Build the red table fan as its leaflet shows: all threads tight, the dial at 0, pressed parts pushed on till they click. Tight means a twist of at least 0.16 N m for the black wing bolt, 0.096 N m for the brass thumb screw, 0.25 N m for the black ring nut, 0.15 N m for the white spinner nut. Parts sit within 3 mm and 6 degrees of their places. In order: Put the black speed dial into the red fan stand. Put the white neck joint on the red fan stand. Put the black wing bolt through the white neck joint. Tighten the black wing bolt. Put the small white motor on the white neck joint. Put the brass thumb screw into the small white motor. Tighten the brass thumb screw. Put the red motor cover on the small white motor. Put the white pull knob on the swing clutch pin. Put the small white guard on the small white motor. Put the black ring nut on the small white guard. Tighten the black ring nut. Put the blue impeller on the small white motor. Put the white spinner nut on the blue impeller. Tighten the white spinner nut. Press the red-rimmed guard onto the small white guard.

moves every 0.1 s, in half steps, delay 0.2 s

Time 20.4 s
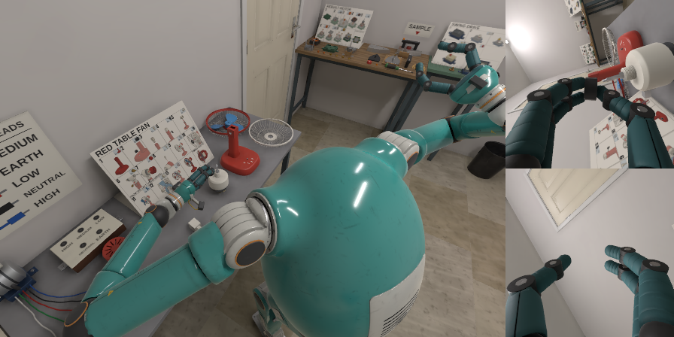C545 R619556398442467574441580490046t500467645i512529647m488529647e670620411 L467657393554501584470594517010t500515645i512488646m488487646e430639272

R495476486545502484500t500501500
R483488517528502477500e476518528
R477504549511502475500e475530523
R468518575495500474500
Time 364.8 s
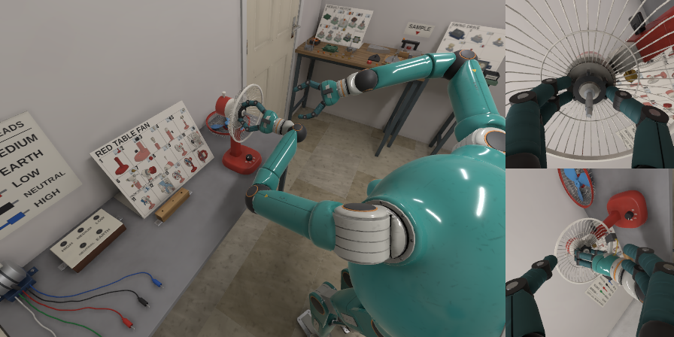C545 R550620453418551525523571433089t500446646i512553647m488552647e672578442 L496633454416499554463573443045t500530645i512468647m488469647e510650359

L497504500478498511500
L494506499491498504500
hold
L496506498
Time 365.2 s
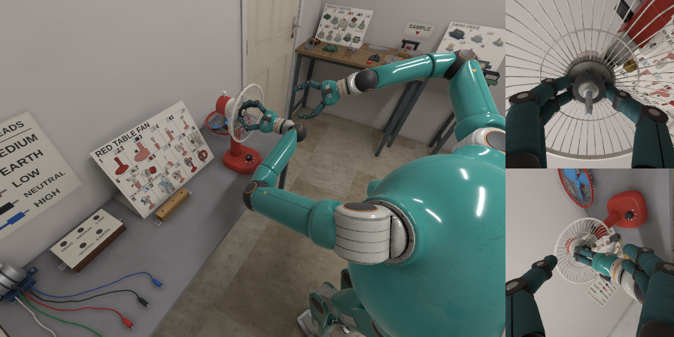C545 R550620453418551525523571433089t500446646i512553647m488552647e672578442 L496633454416500554457560433044t500529645i512468647m488469647e509648359

Li500519495
Lt500487496i500513497m500512497
Lt500501499i500502499m500501499
Lt500510501i500494500m500493500
Lt500513501i500493500m500492500
Lt500512501i500492500m500492500
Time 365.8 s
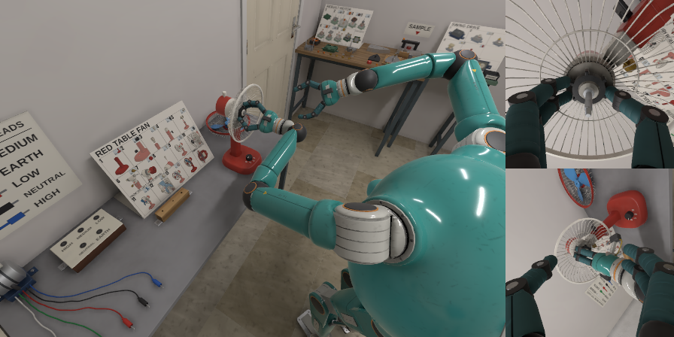C545 R550620453418551525523571433089t500446646i512553647m488552647e672578442 L496634453415500553457560432048t500531645i512467647m488466647e508648359

Lt500505500i500496500m500494500
Lt500501500i500499500
Lt500499500
hold
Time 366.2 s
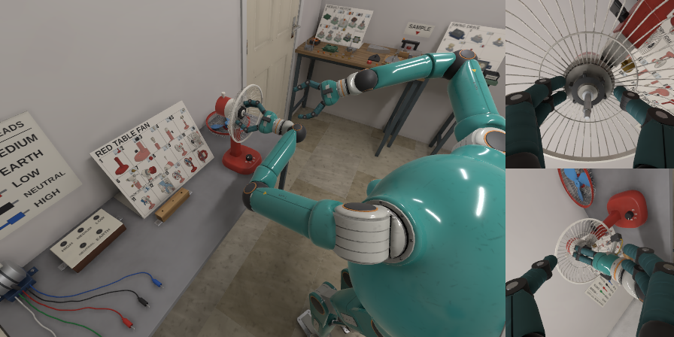C545 R550620453418551525523571434089t500446646i512553647m488552647e672578442 L496634453415500553457559432065t500541646i512460647m488459647e508648359

hold
R540506538483526497500 L529498481
R582512574466550495500e551498488 L553496461501500502500
R597518585464558494500e551494485 L553494446505498506500m500502500
R593524586464558494500e542494486 L535488437511496512500
R586540583461558491500 L510486423515494521500
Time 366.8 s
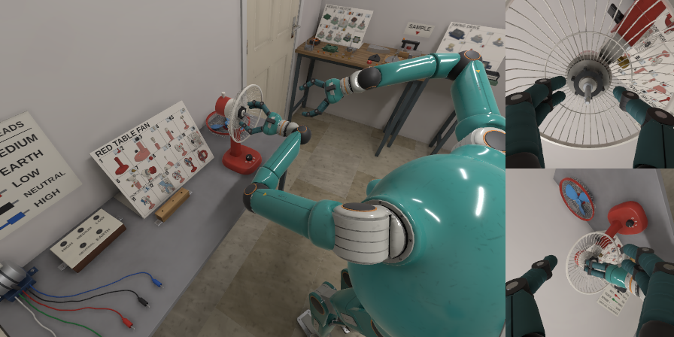C545 R565622466428558538502556417089t500446646i512553647m488552647e681577440 L504632446415497553456560433065t500541646i512460647m488458647e509650357

R585536582462558493500 L490468413523490531500
R582548578462560493500 L475468409525486541500
R581550577464560492500 L466462410527482550500e463508436
R577556575465560493500 L464462417524478557500e477524432
